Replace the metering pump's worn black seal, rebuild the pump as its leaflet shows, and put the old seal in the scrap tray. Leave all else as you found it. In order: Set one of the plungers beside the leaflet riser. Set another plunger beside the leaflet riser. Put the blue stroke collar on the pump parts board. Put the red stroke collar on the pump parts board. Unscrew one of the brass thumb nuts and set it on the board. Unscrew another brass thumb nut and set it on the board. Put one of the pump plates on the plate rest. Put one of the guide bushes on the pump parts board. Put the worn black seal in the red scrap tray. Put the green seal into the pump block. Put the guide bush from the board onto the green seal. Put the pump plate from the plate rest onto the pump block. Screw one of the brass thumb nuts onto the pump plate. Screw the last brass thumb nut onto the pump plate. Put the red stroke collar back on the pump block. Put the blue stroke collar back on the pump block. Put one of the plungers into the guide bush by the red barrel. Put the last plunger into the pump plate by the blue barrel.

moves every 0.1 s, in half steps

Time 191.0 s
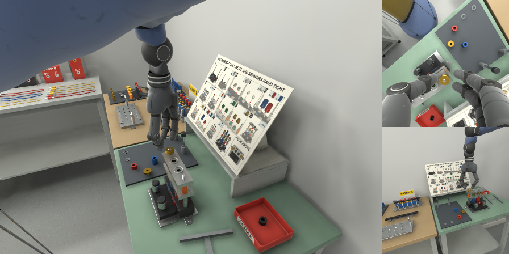C532 R477597388499600500532500595032t500472677i515526678m485526678e512480291

R478498512502430500500
R475502514502420502500e499498516
R471504515502406502500e495490528
R466506519502400502500e496494534
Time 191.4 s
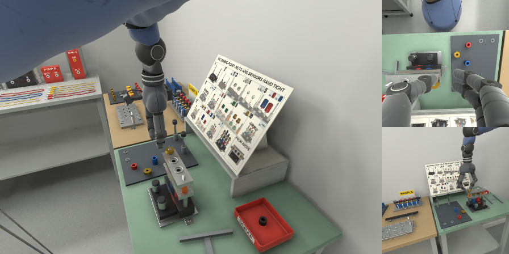C532 R471597391498600499462500592032t500472677i515526678m485526678e511478296

R464508520502398502500e501500531
R466512519504400503500e499502530
R469516517504402503500e499502530
R469524517504402503500e500508533
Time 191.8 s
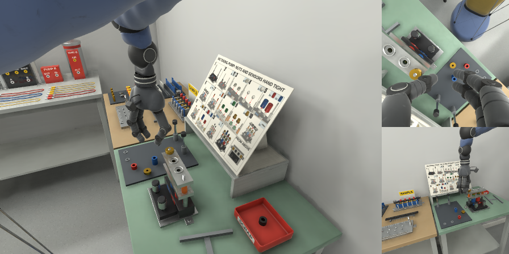C532 R465600395497600499412498548032t500472677i515526678m485526678e510477305

R466534519503402505500e502514537
R469554517503408505500e507528542
R473574516506418503500e511540544
R482588509504446501500e513550541
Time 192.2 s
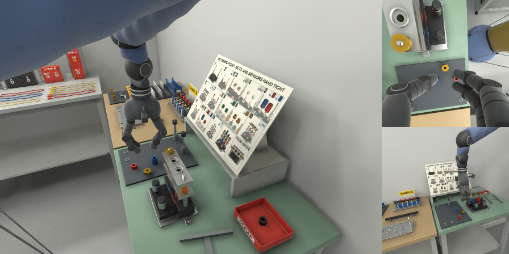C532 R458613399495600497405495470032t500472677i515526678m485526678e511482316

R489592502502478500500e517562529
R494576497e515558517
R498552498e511542508
R498526500
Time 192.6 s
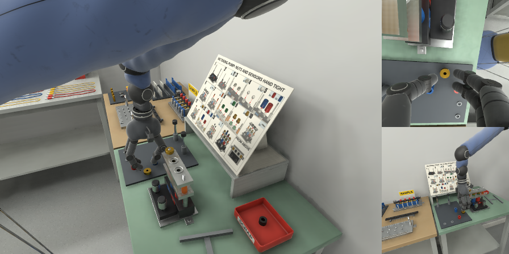C532 R457630400495600497408494461032t500472677i515526678m485526678e513492322

hold
hold
hold
hold
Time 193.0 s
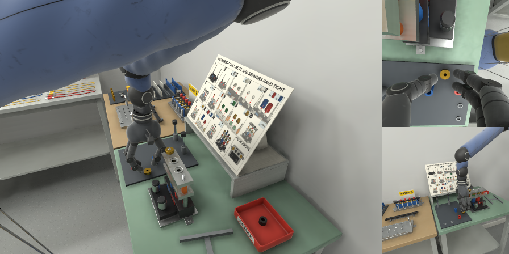C532 R457631400495600498408495461032t500472677i515526678m485526678e513493322

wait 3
R498496500
hold
hold
R498498502
R498506502
R498518502
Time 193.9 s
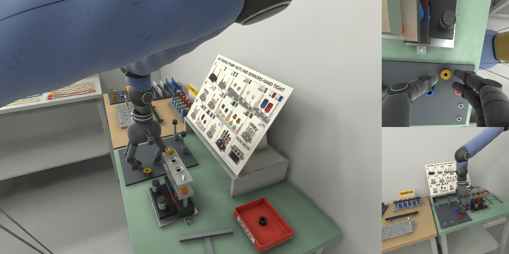C532 R457631400495600498408495461032t500472677i515526678m485526678e514494322

R498528502t500506500i500494500m500494500
R498530500
R496522499t500506500i500494500m500494500
R496508499t500506500i500494500m500494500
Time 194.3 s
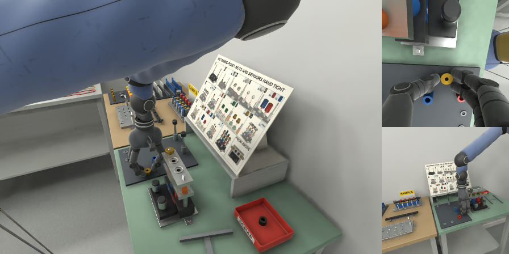C532 R457638400495600498408494461021t500478677i515521678m485521678e514498324

Rt500506500i500499500m500494500
Rt500503499i500498499m500498499
Rt500508496i500493497m500494497
Rt500513494i500488496m500490496
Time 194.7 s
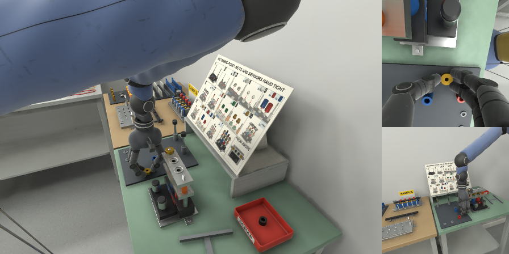C532 R457638400495600498408495461018t500479677i515520678m485519678e514499324

Rt500514494m500489496
R498490502i500489496m500489496
R498472502t500514495m500489496
R498448498500496500500i500489496e496464479
